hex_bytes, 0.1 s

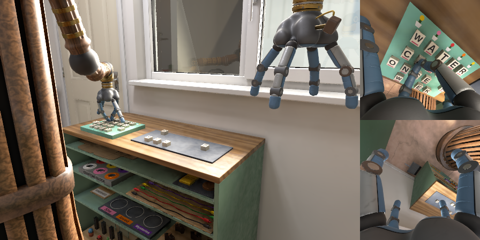R 274 100 576, 0 100 0, -69 0 73, 195, tips 0 -110 179, 109 0 179, 0 109 179, -109 0 179. L -412 365 1386, 0 100 0, 71 0 70, 0, tips 0 7 179, 140 0 163, -1 -9 179, -139 0 163. Base. Camera 419, 0 26 96, 100 1 0

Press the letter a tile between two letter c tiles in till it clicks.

7FA8087FF8008008000008008008008008008008008008008008008007F97FA78F800800800FFF800800800800800800800800800800800800800800800
